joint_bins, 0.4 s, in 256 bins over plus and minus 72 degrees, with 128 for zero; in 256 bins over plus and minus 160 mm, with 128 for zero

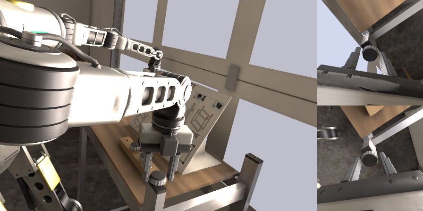R joints 83 32 -93 95 -96 84 138, 456 -115 115, 0 0 -100, 96 27 0, 48. L joints 83 76 -98 43 -81 79 -137, 365 681 115, 0 0 -100, -97 23 0, 48. Torso joints 397. Base. Camera 439 -551 421, -1 95 -30, 99 6 14

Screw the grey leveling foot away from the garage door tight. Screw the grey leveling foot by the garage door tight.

130 128 126 128 129 126 43 110 127 128 130 127 127 129 213 110 128 128 128 128
